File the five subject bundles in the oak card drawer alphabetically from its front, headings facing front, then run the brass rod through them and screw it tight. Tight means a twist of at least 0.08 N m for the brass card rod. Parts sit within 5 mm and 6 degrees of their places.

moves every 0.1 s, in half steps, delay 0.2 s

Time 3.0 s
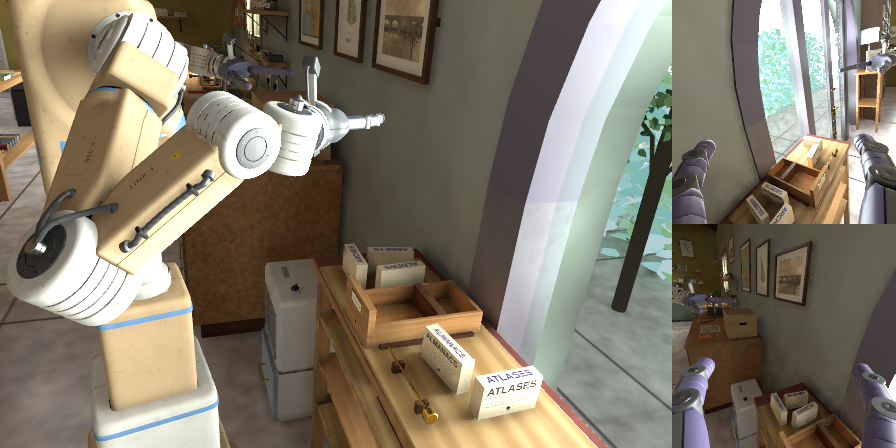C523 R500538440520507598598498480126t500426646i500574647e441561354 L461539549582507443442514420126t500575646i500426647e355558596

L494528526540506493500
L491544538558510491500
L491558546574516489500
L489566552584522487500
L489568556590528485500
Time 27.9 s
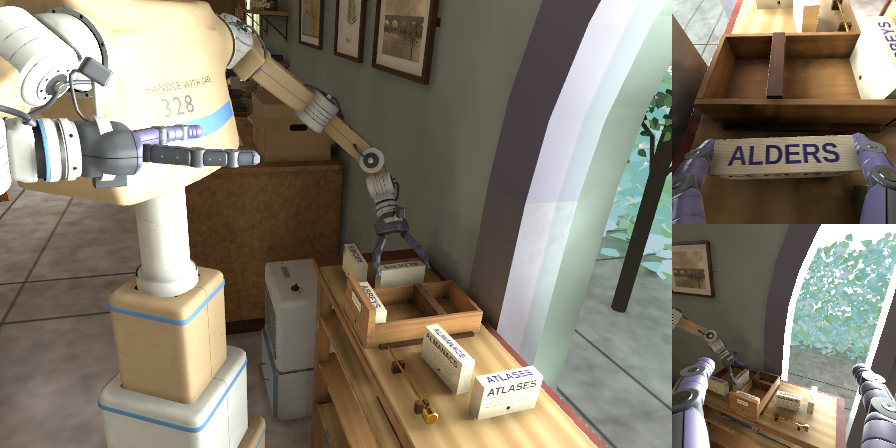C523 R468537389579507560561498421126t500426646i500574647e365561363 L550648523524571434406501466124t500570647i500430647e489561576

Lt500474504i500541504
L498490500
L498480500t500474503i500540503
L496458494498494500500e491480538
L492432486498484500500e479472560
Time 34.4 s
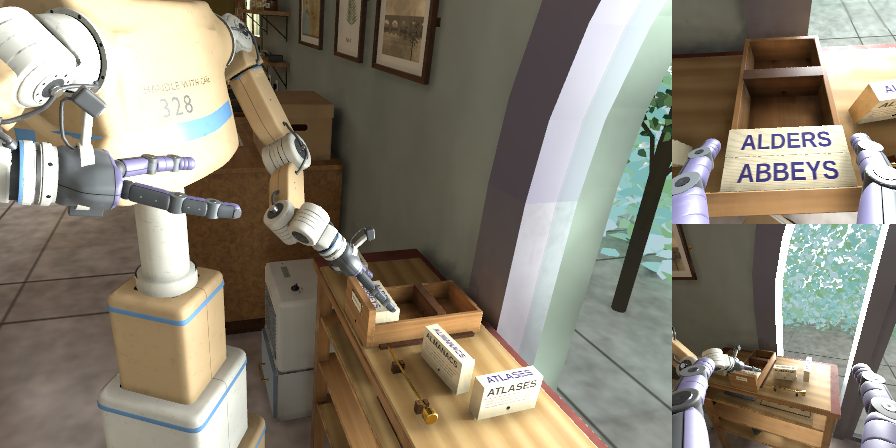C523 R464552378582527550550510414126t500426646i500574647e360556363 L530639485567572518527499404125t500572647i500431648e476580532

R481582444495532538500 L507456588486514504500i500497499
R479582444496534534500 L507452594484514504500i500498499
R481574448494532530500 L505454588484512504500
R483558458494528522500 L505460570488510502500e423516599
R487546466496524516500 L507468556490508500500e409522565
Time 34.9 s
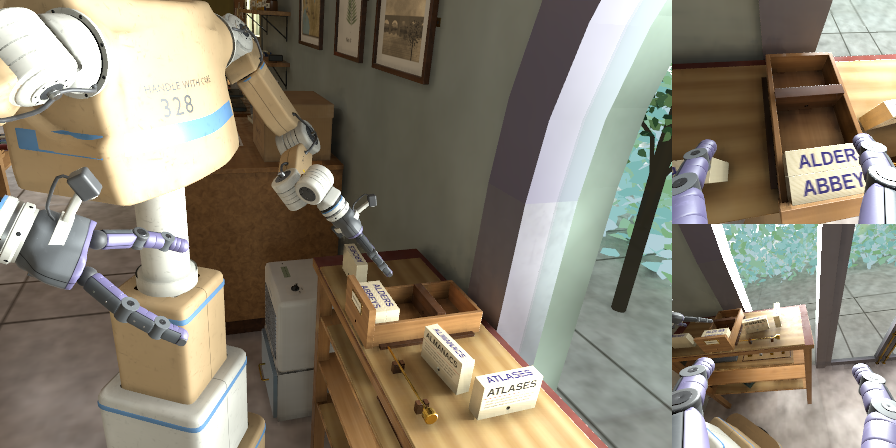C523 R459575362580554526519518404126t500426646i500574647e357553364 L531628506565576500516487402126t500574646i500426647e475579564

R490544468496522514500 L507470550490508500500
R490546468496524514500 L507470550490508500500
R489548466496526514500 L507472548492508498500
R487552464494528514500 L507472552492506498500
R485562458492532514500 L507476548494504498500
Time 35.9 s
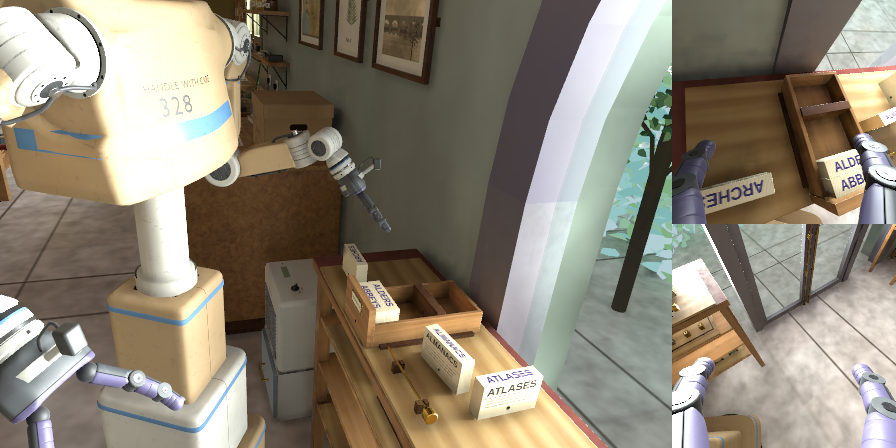C523 R452613336565572477459507409126t500425646i500574647e358567378 L533618525562577484506475403126t500574646i500426647e434592542

R486586470490528502500
R490552480492520502500
R494520490494512500500
R496504498
hold
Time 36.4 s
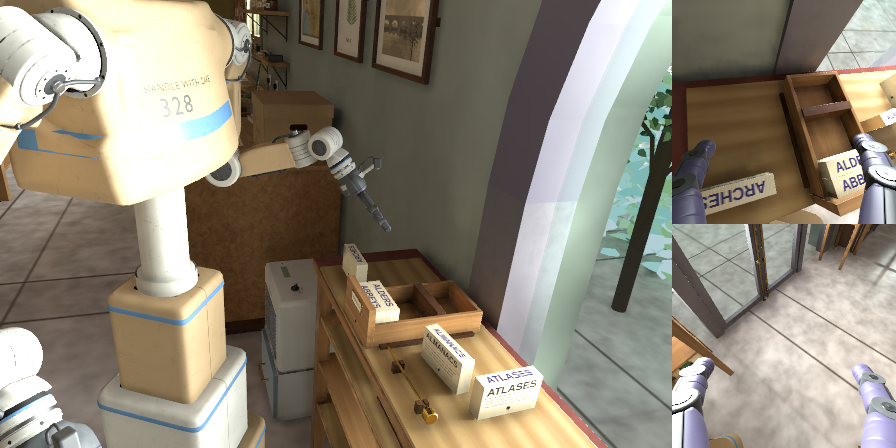C523 R449632327557571458440500420126t500425646i500574647e365579392 L534617525562577484506475403126t500574646i500426647e434592542

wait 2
R500496502500500500500
hold
L500500504
L500500506
L500498504
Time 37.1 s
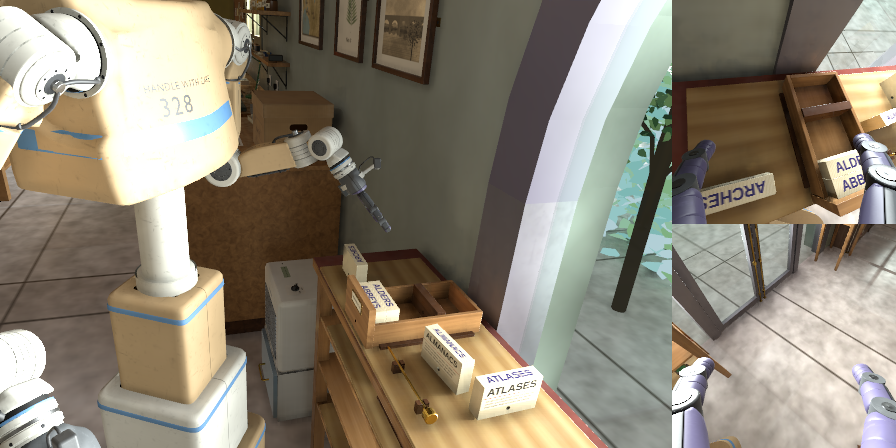C523 R449632327556571458440500420126t500425646i500574647e365579393 L534618525562577484506475403126t500574646i500426647e434592542

hold
hold
B500500501
B500500506
B499501514
B498502524
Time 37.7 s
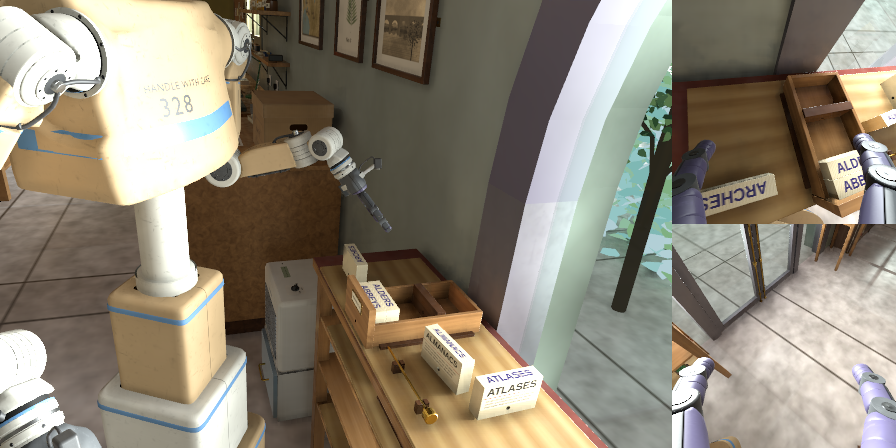C523 R450632328557571458441500420126t500425646i500574647e366579392 L534618527562577484507475403126t500574646i500426647e434592542

B497502533
B496503542
B496503550
B495503557
B495504563
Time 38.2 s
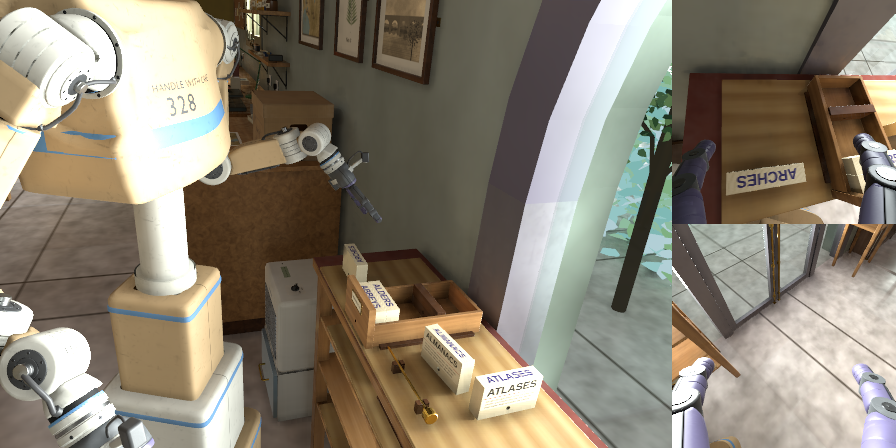C523 R469632335562571466452500412126t500425646i500574647e376579388 L525618543564577493519475405126t500574646i500426647e424592546

B495505568
B494505574
R498496502 B493505579
B493505581
B493505581
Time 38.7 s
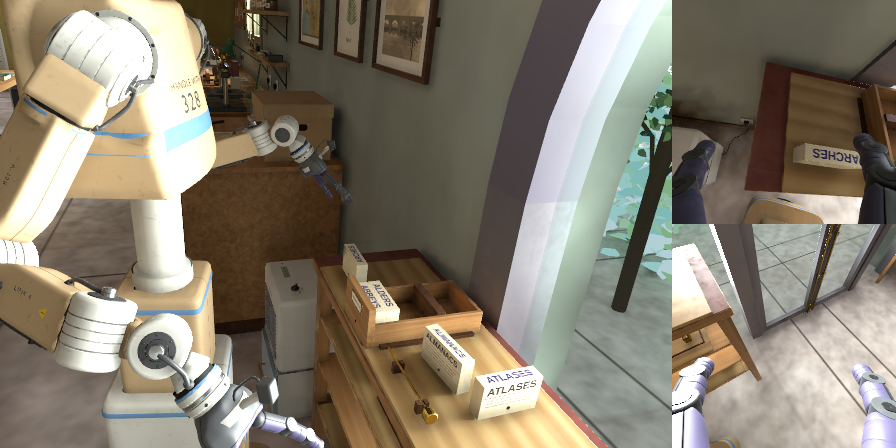C523 R502632357569571483476500403126t500425646i500574647e399579384 L501618573563577510544475414126t500574646i500426647e403592548

B493505581
B493505581
B493505580
B494504577
B494504574
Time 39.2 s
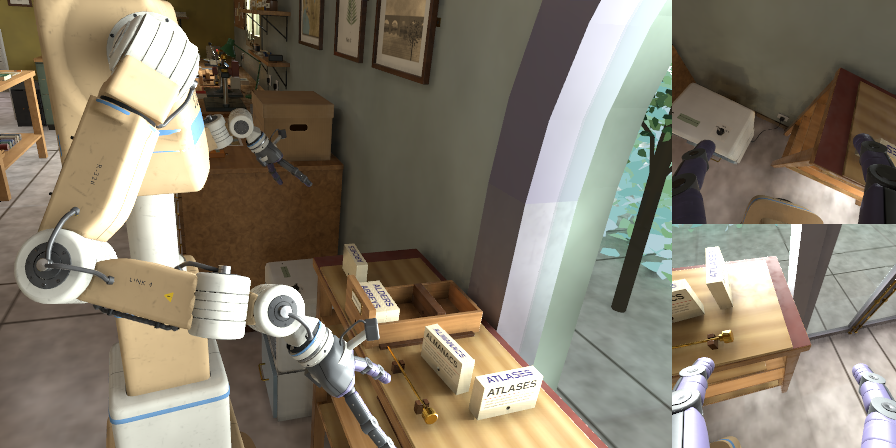C523 R531632392570571505506500400126t500425646i500574647e424579386 L466618597558577528567475431126t500574646i500426647e380592545

B494504568
B495504563
B495504556
B496503549
B497502541
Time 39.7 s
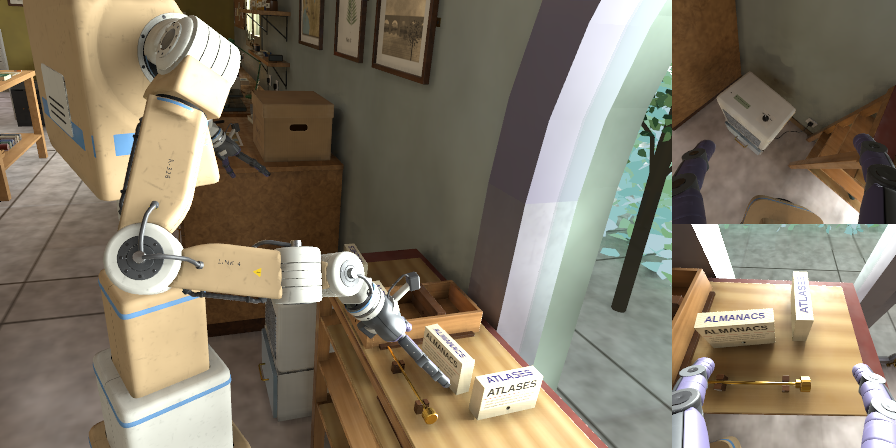C523 R546632426567571522531500405126t500425646i500574647e445579394 L432618609549577542583475450126t500574646i500426647e362592536

B497502534
B498502524
B499501515
hold
hold
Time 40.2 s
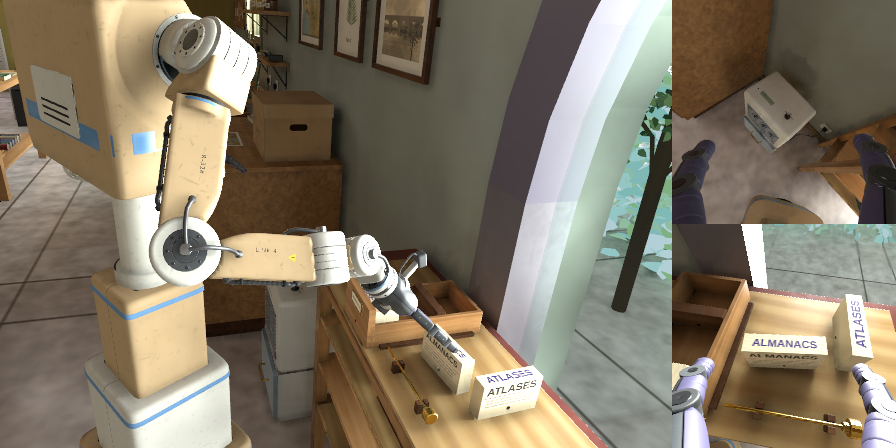C523 R550632442564571529541500409126t500425646i500574647e453579399 L416618611544577547588475459126t500574646i500426647e355592531

R500498500 B500500500
R504506500
R512514500500502500500
R524526504
R534538510
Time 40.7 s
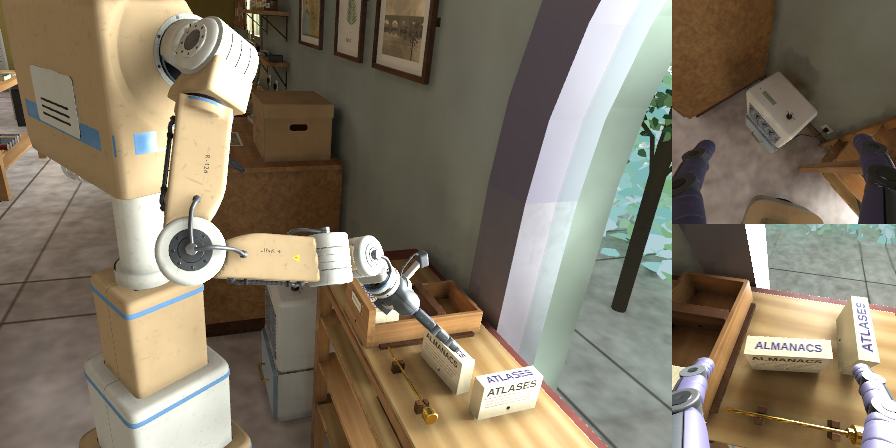C523 R552634442564571529541500409126t500425646i500574647e454580400 L416618611544577547588475459126t500574646i500426647e354592531

R538542515
R538542519
R532534514
R522524510
R512514508
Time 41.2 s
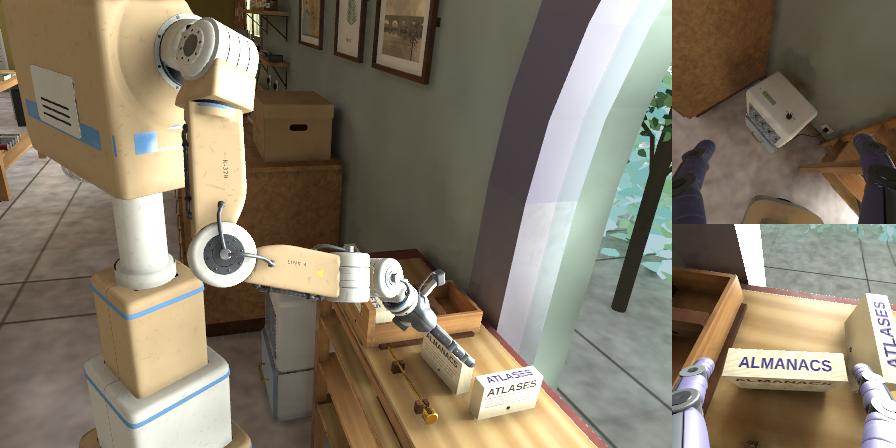C523 R562645446564571529541500409126t500425646i500574647e464583408 L416618611544577547588475459126t500574646i500426647e355592531

R506506504
hold
hold
hold
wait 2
R496494500
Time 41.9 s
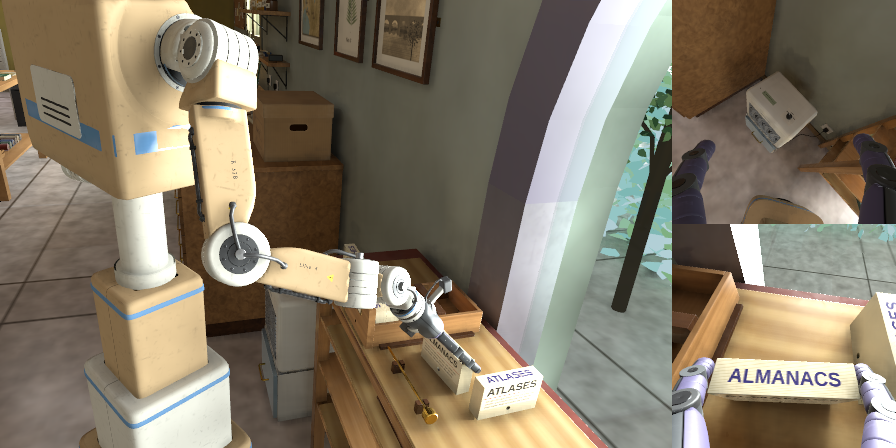C523 R565648447564571529541500409126t500425646i500574647e467584410 L416618611544577547588475459126t500574646i500426647e354592531

R494492500
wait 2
R498498500
Rt500503500i500497500
Rt500508501i500495501
Rt500509503i500487504
Rt500515505i500473506
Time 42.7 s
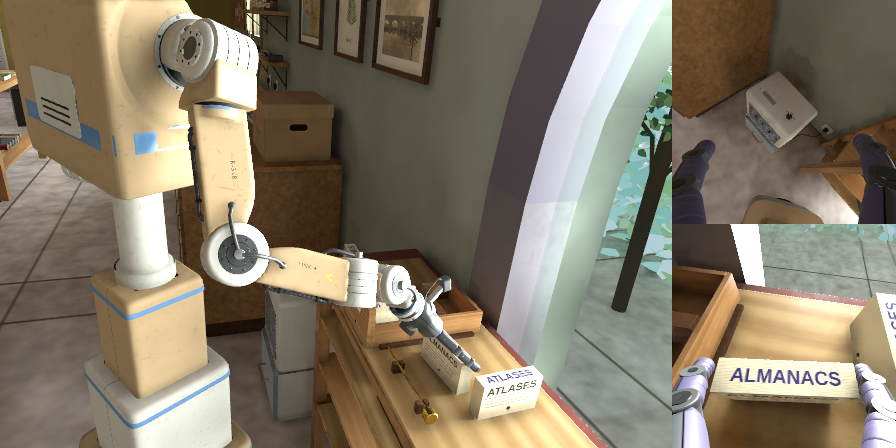C523 R564647447564571529541500409126t500427646i500573647e466584409 L416618611544577547588475459126t500574646i500426647e354592531

Rt500523505i500459505
R496486500i500461505
R496474502t500525504i500461504
R494448510t500524503
R486426524500502500500
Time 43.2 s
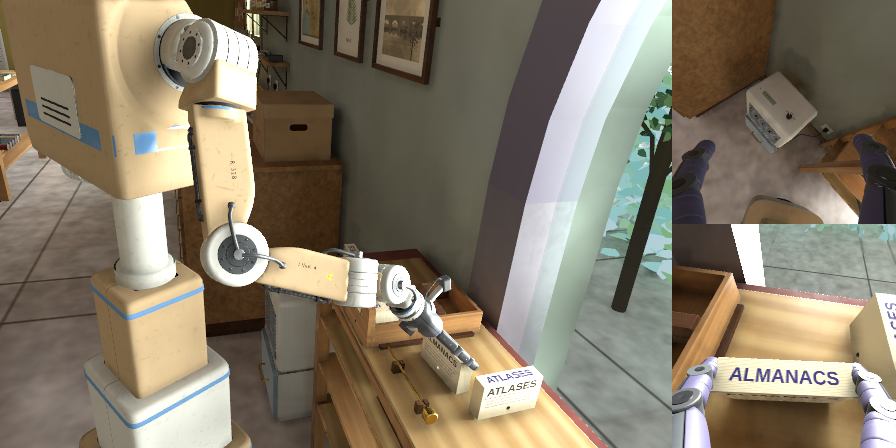C523 R564646447564571529541500409120t500432648i500569648e466584409 L416618611544577547588475459126t500574646i500426647e354592531

R475420544500506500500
R467428564500506500500e482510516
R459450581500508498500e480516532
R457476589500508498500e477520544
R455492593500508500500e481520550
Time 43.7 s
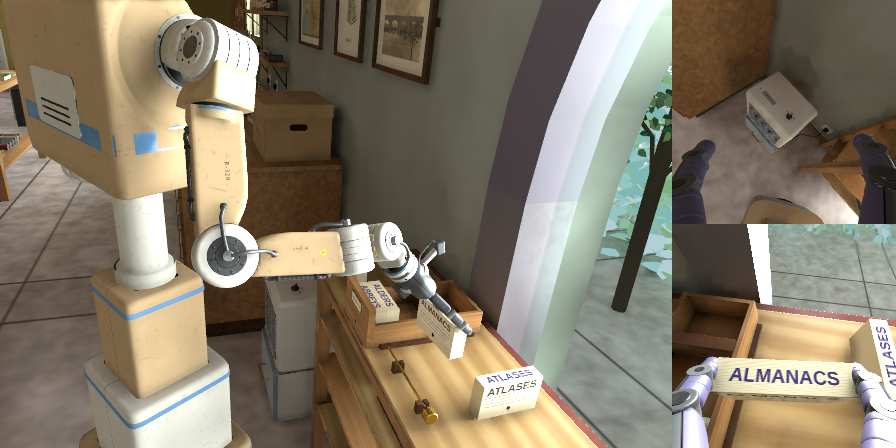C523 R559629458565571526537500407120t500432648i500569648e461586412 L416618611544577547588475459126t500574646i500426647e355592531

R453502593500508500500e493516550
R455504585500508500500
R461502569500506500500
R469498552500506500500
R480498532
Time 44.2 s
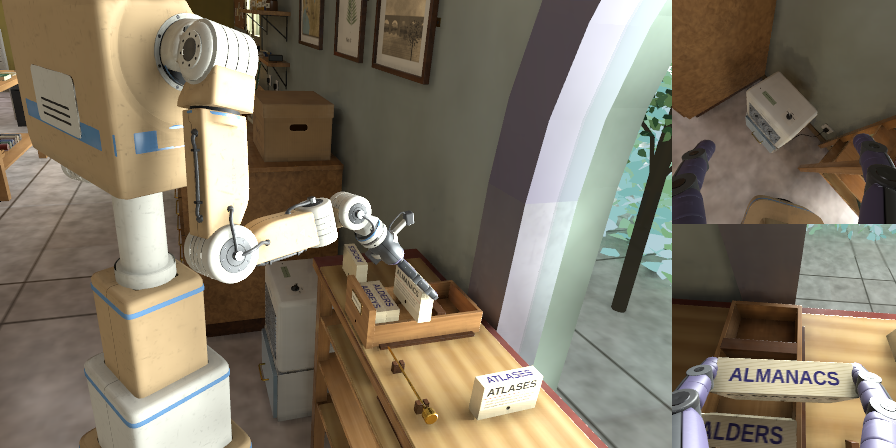C523 R548629482567571522531500405120t500432647i500569648e460590425 L416618611544577547588475459126t500574646i500426647e354592531

R490498514
hold
hold
hold
hold
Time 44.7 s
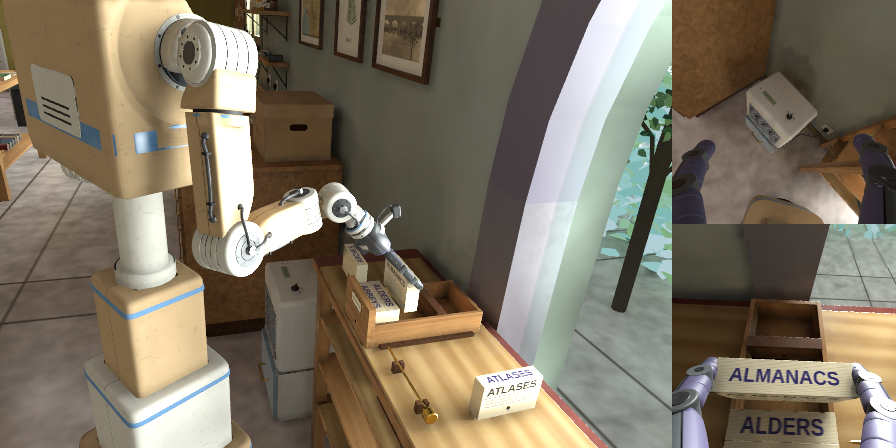C523 R545629488567571520529500404120t500432647i500569648e460591429 L416618611544577547588475459126t500574646i500426647e354592531

hold
R500496498
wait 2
R494498496504500500500
R490498492508500500500
R488500488510500502500
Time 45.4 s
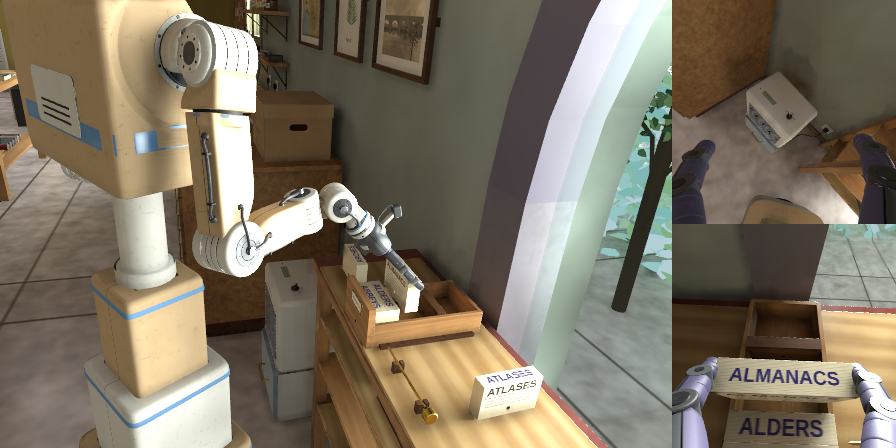C523 R545629488567571521529501404120t500432647i500569648e460591428 L416618611544577547588475459126t500574646i500426647e354592531

R488502488512500504500
R490508492
R492514496504498500500
R496514496
R498514496500500500500
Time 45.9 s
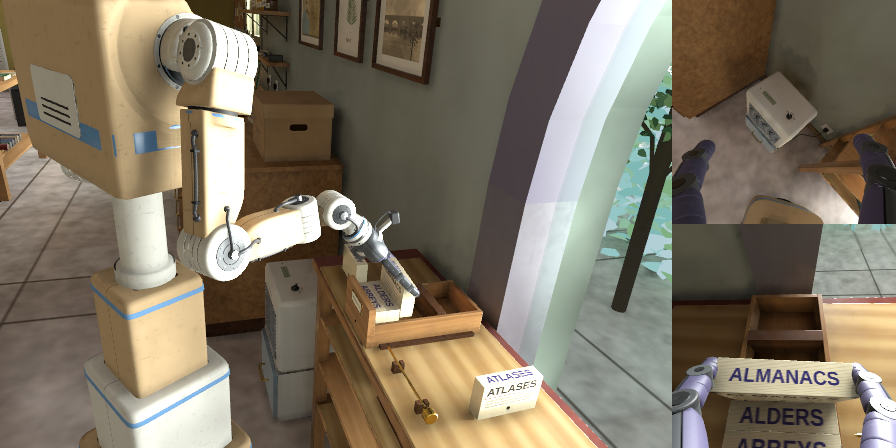C523 R542632486566571526529508405120t500432648i500569648e455590424 L416618611544577547588475459126t500574646i500426647e354592531

R498516498496500500500
R496520502494500498500
R494526504490500496500e510504514
R496532506488500496500
R498534504492500498500
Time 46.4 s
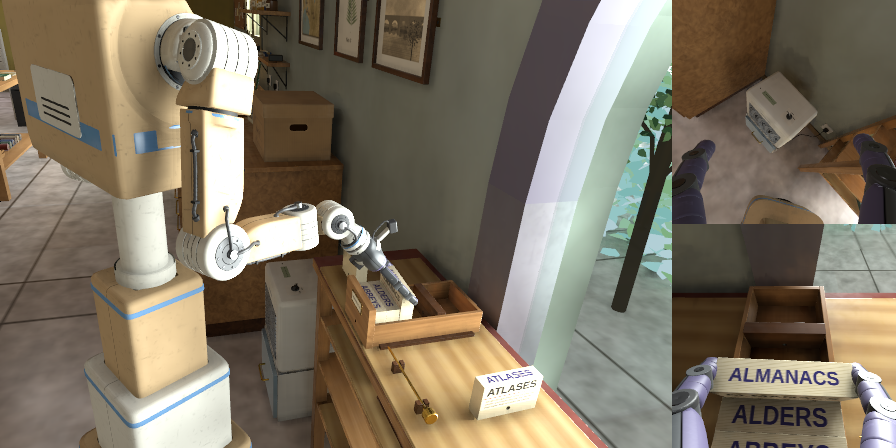C523 R542638486567571523529504404120t500432647i500568648e455590426 L416618611544577547588475459126t500574646i500426647e354592531

R496530502
R496520500
R498510500
R498504498
R498500498
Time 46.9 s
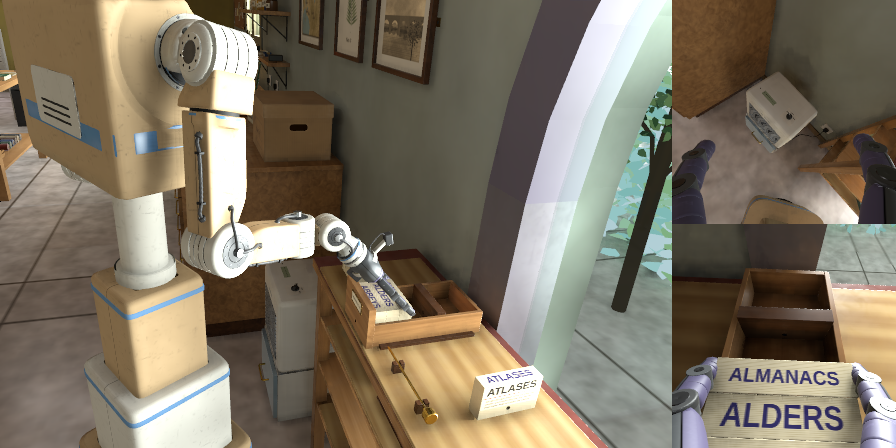C523 R542645487568571521529500404120t500432647i500568648e456591429 L416618611544577547588475459126t500574646i500426647e355592531

R498500498500500500500
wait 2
Rt500518503i500471504
Rt500506502i500491503
Rt500499500i500501500
Rt500497500i500501500
hold
Ri500499501
hold
Rt500501501
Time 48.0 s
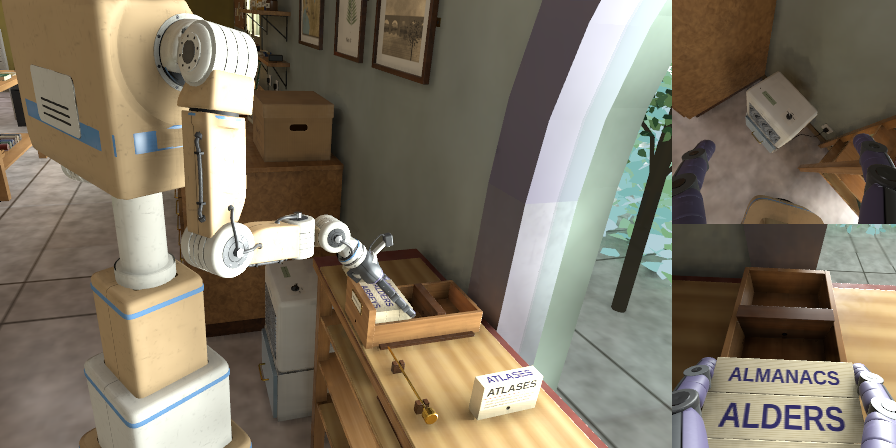C523 R542646487568571521529500404126t500428647i500572648e456591429 L416618611544577547588475459126t500574646i500426647e355592531

Ri500498501
hold
Rt500502500i500497501
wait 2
Rt500502501i500497501e518498488
Re546492469
R500498502i500497501e567486459
R500498500e573482461
Ri500496502e574478467
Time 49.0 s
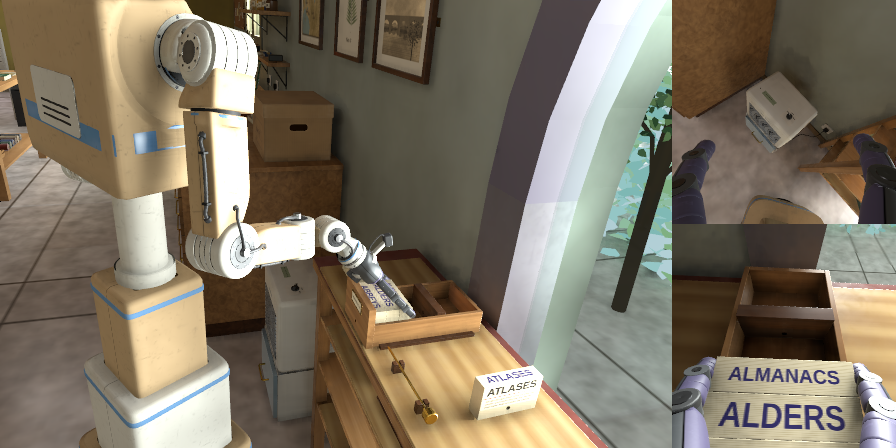C523 R542646487568571520529500404126t500429647i500571648e460590426 L416618611544577547588475459126t500574646i500426647e355592531

R498498500e574474473
Re572470481
Ri500495502e572468487
R494492498e550476491
R486484496e526486490
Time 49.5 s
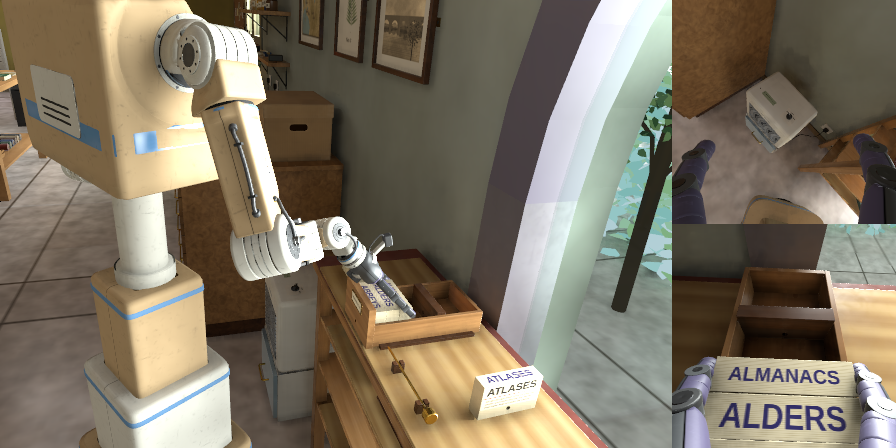C523 R542646487568570520529500404126t500429647i500572648e483582417 L416618611544577547588475459126t500574646i500426647e354592531

R478464494498498500500i500495501
R470444494
R474426498490490498500i500498500
R484414508476476496500t500497499i500504498e548478517
R490422516462460495500t500496499i500507498e573468535
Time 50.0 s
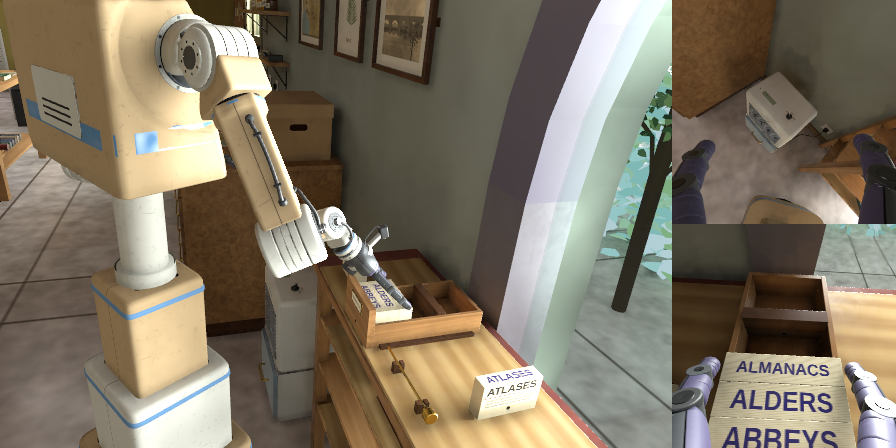C523 R537637486567571520530499405119t500430648i500566649e489579413 L416618611544577547588475459126t500574646i500426647e354592531

R492446524448446495500t500496499e589454545
R494468526438434493500t500497499i500504499e564462533
R494482526436430491500t500499499i500502499e512494512
R488490528438426493500
R486494528440424493500
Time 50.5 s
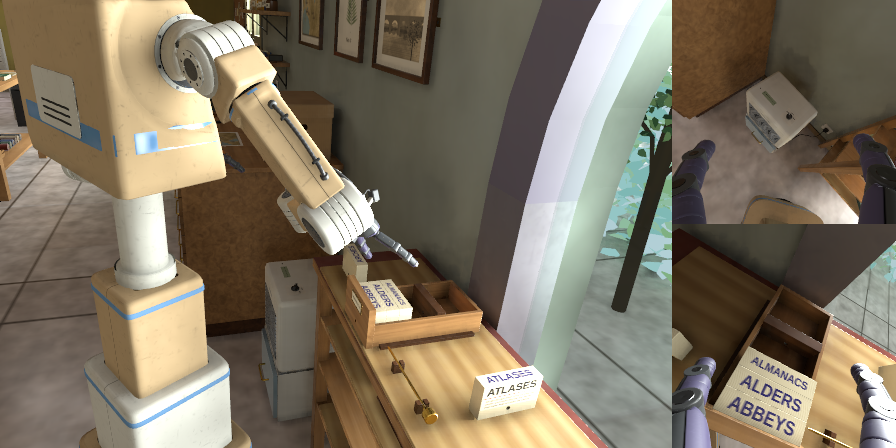C523 R535623491562576519567461437126t500426647i500573647e504571420 L416618611544577547588475459126t500574646i500426647e354592531

R488496528442422493500
R490494530444422495500
R490496528446422495500
R490496528448420495500
R488496528448418497500
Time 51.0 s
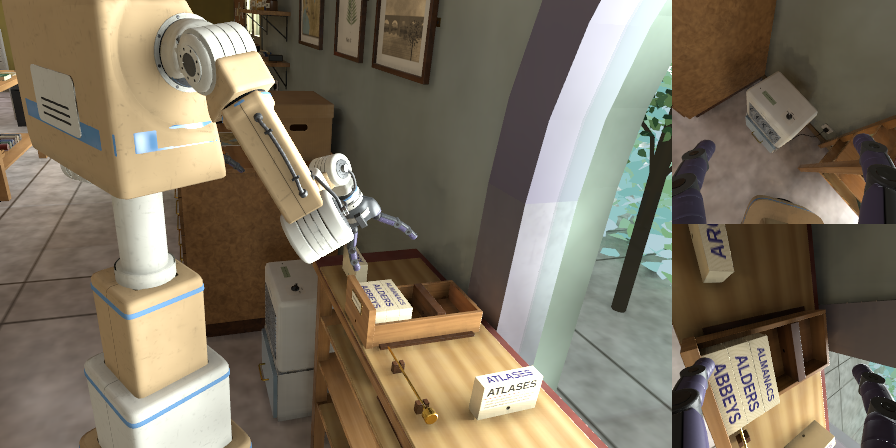C523 R533623498553583516580444521126t500426646i500574647e494580425 L416618611544577547588475459126t500574646i500426647e354592531

R490496526450418497500
R490496526454416497500
R490496528454414497500
R490496528456416497500
R492496528458414499500
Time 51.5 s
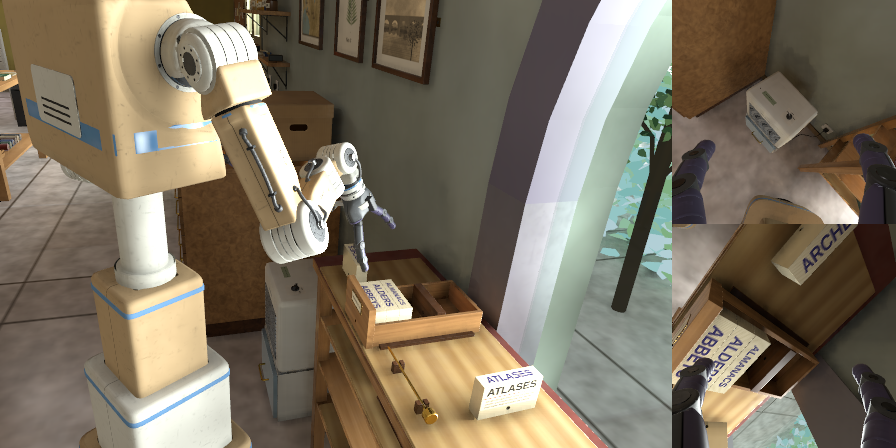C523 R530623506544589514533470590126t500426646i500574647e485586436 L416618611544577547588475459126t500574646i500426647e354592531

R492496528460414499500
R490498526462412499500
R490496526464410499500
R490496526466410502500
R492496528468410502500
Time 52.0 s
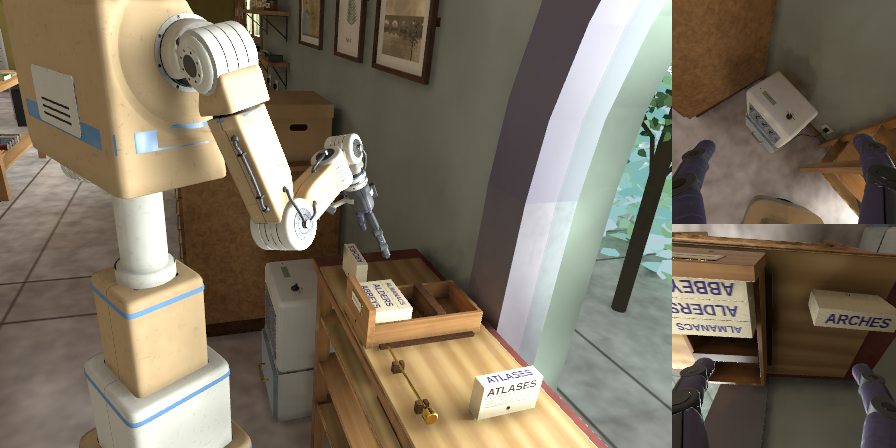C523 R528623513534593511454507589126t500426646i500574647e480587449 L416618611544577547588475459126t500574646i500426647e354592531

R492496528468408504500
R490496526470408504500
R490496526472406504500
R492498526476408504500
R492496526478406506500
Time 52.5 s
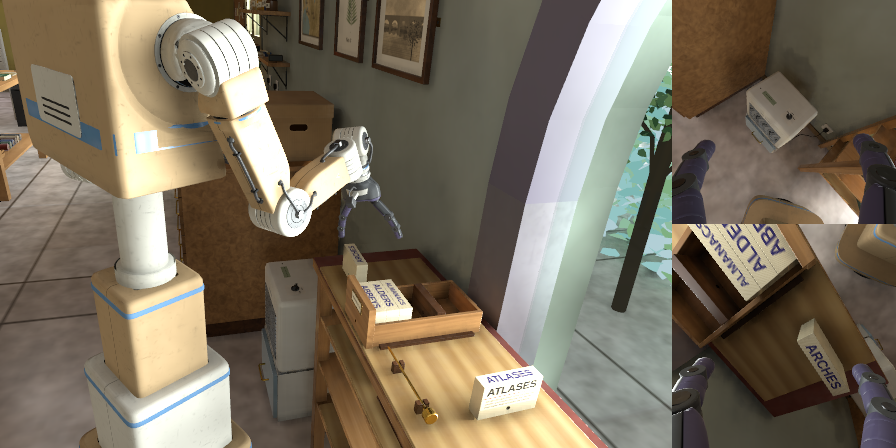C523 R526623521523597507404522520126t500426646i500574647e478585464 L416618611544577547588475459126t500574646i500426647e354592531

R492496526480406506500
R490496528482406506500
R490496528484406506500
R492498526486406508500
R492508526488404508500
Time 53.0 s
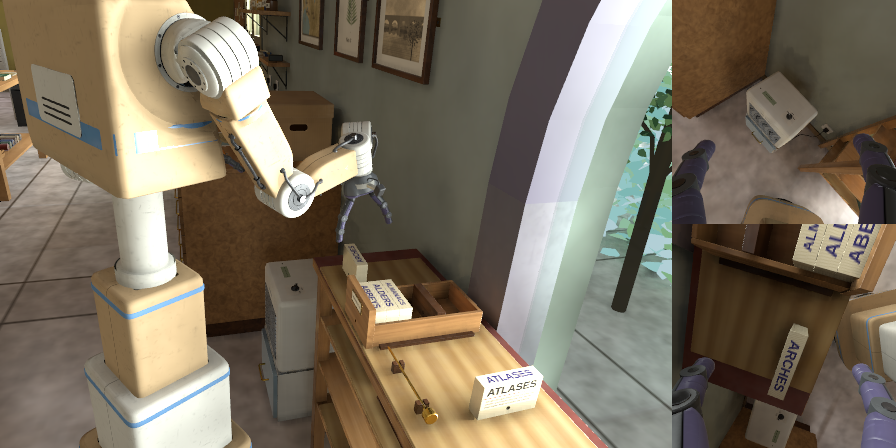C523 R523623528513599504425512435126t500426646i500574647e480578476 L416618611544577547588475459126t500574646i500426647e354592531

R492520526490406508500
R492530524492412508500e562450521
R492536522496420510500e574440517
R494530512498440510500e560444513
R498516504500462506500e540458511
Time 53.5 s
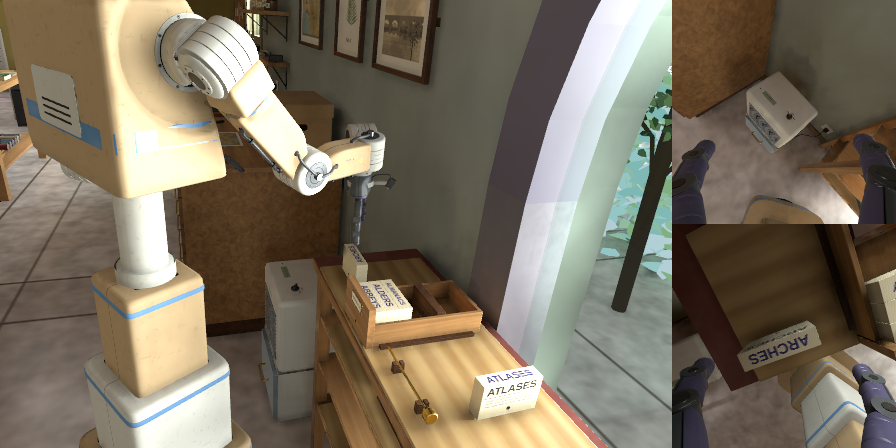C523 R521628536504600500500500400126t500426646i500574647e492567483 L416618611544577547588475459126t500574646i500426647e354592531

R498502500502482502500e522474506
R498498498502494502500
hold
R498496498500500500500
hold
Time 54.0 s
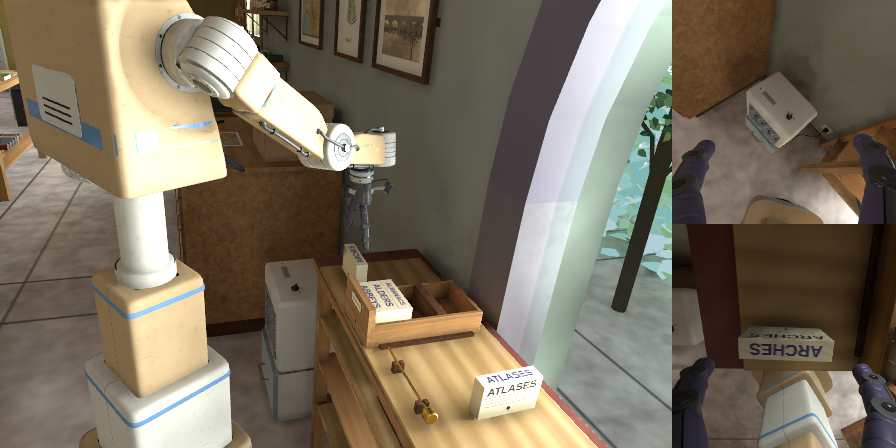C523 R521632538500600500526500403126t500426646i500574647e498561484 L416618611544577547588475459126t500574646i500426647e354592531

R498496498
hold
hold
R498496496
hold
R496496496
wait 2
